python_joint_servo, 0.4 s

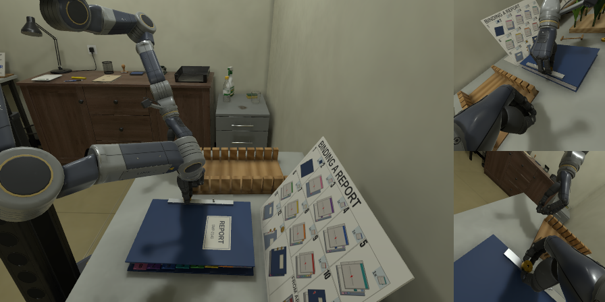R joints 37 43 -91 70 81 -57 -69, 427 -38 60, 0 0 -100, -8 100 0, 17, tips 15 30 124, 24 62 125, 6 62 125, -11 43 56, -22 42 50. L joints 59 76 -138 101 42 -13 51, 370 144 98, -21 -21 -96, -85 52 7, 0, tips 15 -42 124, 22 -51 126, 4 -49 125, -12 -51 122, -28 -53 109. Torso joints 680. Base. Camera 518 -672 561, 4 88 -48, 100 -4 1
right.servo_j([0.640, 0.753, -1.581, 1.222, 1.406, -1.000, -1.212])
right.gripper.move(0.017)
right.move_thumb(0.015, 0.030, 0.124)
right.move_index(0.024, 0.062, 0.125)
right.move_middle(0.006, 0.062, 0.125)
right.move_ring(-0.011, 0.043, 0.056)
right.move_little(-0.022, 0.042, 0.050)
left.servo_j([1.022, 1.325, -2.412, 1.764, 0.739, -0.223, 0.883])
left.gripper.move(0.000)
left.move_thumb(0.015, -0.042, 0.124)
left.move_index(0.022, -0.051, 0.126)
left.move_middle(0.004, -0.049, 0.125)
left.move_ring(-0.012, -0.051, 0.122)
left.move_little(-0.028, -0.053, 0.109)
torso.move(0.680)
base.move(0.000, 0.000, 0.000)

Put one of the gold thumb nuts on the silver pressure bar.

right.servo_j([0.954, 0.491, -1.714, 1.509, 0.644, -0.825, -0.261])
right.gripper.move(0.003)
right.move_thumb(0.018, 0.048, 0.119)
right.move_index(0.022, 0.051, 0.121)
right.move_middle(0.006, 0.055, 0.122)
right.move_ring(-0.011, 0.043, 0.055)
right.move_little(-0.021, 0.041, 0.051)
left.move_thumb(0.015, -0.044, 0.123)
left.move_index(0.021, -0.049, 0.125)
